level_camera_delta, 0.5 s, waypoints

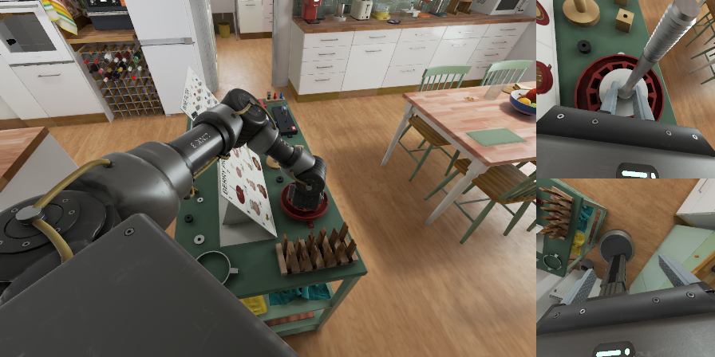R 338 240 -2, 0 100 0, 78 0 -62, 110. L 138 654 552, 15 72 68, 98 0 -21, 25. Base. Head 38 46. Camera 735, 0 72 69, 100 0 0

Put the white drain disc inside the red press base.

R500500500 L499527500500500500475 B500500500
